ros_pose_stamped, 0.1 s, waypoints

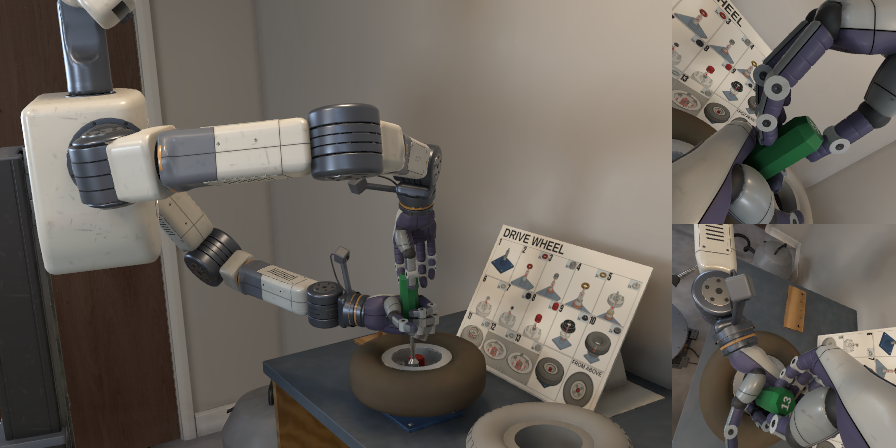R 553 -99 1107, -6 -33 -94, 17 92 -34, 25, tips 15 28 124, 22 69 126, 3 66 124, -12 63 122, -28 65 109. L 569 -157 1052, 23 -97 -3, -97 -23 6, 10, tips 9 -8 123, 20 -32 83, 5 -33 82, -9 -30 79, -18 -32 71. Base. Camera 86 -1429 1562, 24 94 -24, 96 -26 -6
right_pose: {position: {x: 0.5527, y: -0.0992, z: 1.1069}, orientation: {x: -0.091, y: -0.981, z: 0.172, w: 0.017}}
right_gripper: {position: 0.0245}
right_thumb: {thumb_x: 0.0152, thumb_y: 0.0281, thumb_z: 0.1238}
right_index: {index_x: 0.0221, index_y: 0.0693, index_z: 0.1256}
right_middle: {middle_x: 0.0034, middle_y: 0.0660, middle_z: 0.1242}
right_ring: {ring_x: -0.0124, ring_y: 0.0628, ring_z: 0.1219}
right_little: {little_x: -0.0278, little_y: 0.0646, little_z: 0.1090}
left_pose: {position: {x: 0.5690, y: -0.1567, z: 1.0523}, orientation: {x: 0.576, y: -0.430, z: 0.531, w: 0.448}}
left_gripper: {position: 0.0096}
left_thumb: {thumb_x: 0.0092, thumb_y: -0.0077, thumb_z: 0.1235}
left_index: {index_x: 0.0198, index_y: -0.0318, index_z: 0.0834}
left_middle: {middle_x: 0.0052, middle_y: -0.0328, middle_z: 0.0823}
left_ring: {ring_x: -0.0094, ring_y: -0.0304, ring_z: 0.0794}
left_little: {little_x: -0.0179, little_y: -0.0323, little_z: 0.0709}
base: {forward: 0.0000, left: 0.0000, turn_left: 0.000}

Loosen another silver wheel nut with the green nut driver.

right_pose: {position: {x: 0.5530, y: -0.0993, z: 1.1061}, orientation: {x: 0.269, y: -0.947, z: 0.167, w: -0.047}}
right_gripper: {position: 0.0095}
right_thumb: {thumb_x: 0.0162, thumb_y: 0.0431, thumb_z: 0.1193}
right_index: {index_x: 0.0200, index_y: 0.0554, index_z: 0.1215}
right_middle: {middle_x: 0.0042, middle_y: 0.0617, middle_z: 0.1229}
right_ring: {ring_x: -0.0124, ring_y: 0.0627, ring_z: 0.1219}
right_little: {little_x: -0.0277, little_y: 0.0654, little_z: 0.1090}
left_pose: {position: {x: 0.5687, y: -0.1570, z: 1.0522}, orientation: {x: 0.576, y: -0.429, z: 0.532, w: 0.447}}
left_gripper: {position: 0.0107}
left_thumb: {thumb_x: 0.0099, thumb_y: -0.0078, thumb_z: 0.1233}
left_index: {index_x: 0.0198, index_y: -0.0317, index_z: 0.0834}
left_middle: {middle_x: 0.0051, middle_y: -0.0327, middle_z: 0.0823}
left_ring: {ring_x: -0.0096, ring_y: -0.0302, ring_z: 0.0780}
left_little: {little_x: -0.0174, little_y: -0.0322, little_z: 0.0713}
base: {forward: -0.0001, left: 0.0000, turn_left: 0.000}
